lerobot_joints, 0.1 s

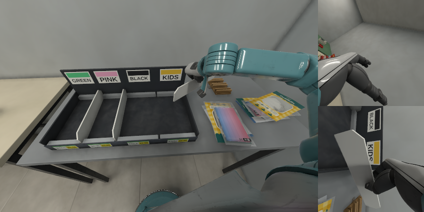R joints 102 67 -85 133 43 -90 32, 500 -336 175, 21 -59 -78, 95 32 1, 0, tips 14 38 124, 18 52 125, 5 53 125. L joints 155 64 -30 132 75 -115 138, 207 298 660, 83 -50 24, -44 -86 -24, 96, tips 15 12 123, 21 -106 124, 4 -106 125. Torso joints 248. Base. Head -20 48. Camera 166 -27 461, 63 -23 -74, -34 -94 0
{"right_j1.pos": 102.0, "right_j2.pos": 67.4, "right_j3.pos": -85.2, "right_j4.pos": 133.2, "right_j5.pos": 43.2, "right_j6.pos": -90.2, "right_j7.pos": 32.3, "right_grip.pos": 0, "right_thumb_x.pos": 13.9, "right_thumb_y.pos": 37.6, "right_thumb_z.pos": 123.6, "right_index_x.pos": 18.4, "right_index_y.pos": 52.0, "right_index_z.pos": 125.1, "right_middle_x.pos": 4.6, "right_middle_y.pos": 52.7, "right_middle_z.pos": 124.5, "left_j1.pos": 154.9, "left_j2.pos": 64.0, "left_j3.pos": -29.8, "left_j4.pos": 132.5, "left_j5.pos": 74.5, "left_j6.pos": -115.5, "left_j7.pos": 137.7, "left_grip.pos": 100, "left_thumb_x.pos": 15.2, "left_thumb_y.pos": 11.9, "left_thumb_z.pos": 123.1, "left_index_x.pos": 21.2, "left_index_y.pos": -105.6, "left_index_z.pos": 124.3, "left_middle_x.pos": 4.1, "left_middle_y.pos": -106.2, "left_middle_z.pos": 125.3, "t1.pos": 248.4, "forward.pos": 0.0, "left.pos": 0.0, "turn_left.pos": 0.0, "pan.pos": -20.0, "tilt.pos": 48.0}

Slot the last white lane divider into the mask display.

{"right_j1.pos": 102.1, "right_j2.pos": 60.1, "right_j3.pos": -83.8, "right_j4.pos": 136.7, "right_j5.pos": 45.0, "right_j6.pos": -92.8, "right_j7.pos": 34.4, "right_grip.pos": 0, "right_thumb_x.pos": 16.9, "right_thumb_y.pos": 55.0, "right_thumb_z.pos": 116.5, "right_index_x.pos": 19.3, "right_index_y.pos": 38.4, "right_index_z.pos": 119.3, "right_middle_x.pos": 4.3, "right_middle_y.pos": 48.7, "right_middle_z.pos": 122.1, "left_j1.pos": 154.8, "left_j2.pos": 64.1, "left_j3.pos": -29.7, "left_j4.pos": 132.6, "left_j5.pos": 74.6, "left_j6.pos": -115.3, "left_j7.pos": 137.7, "left_grip.pos": 100, "left_thumb_x.pos": 15.1, "left_thumb_y.pos": 11.9, "left_thumb_z.pos": 123.1, "left_index_x.pos": 21.2, "left_index_y.pos": -105.6, "left_index_z.pos": 124.3, "left_middle_x.pos": 4.1, "left_middle_y.pos": -106.1, "left_middle_z.pos": 125.3, "t1.pos": 248.7, "forward.pos": 0.0, "left.pos": -0.1, "turn_left.pos": 0.0, "pan.pos": -19.9, "tilt.pos": 48.1}
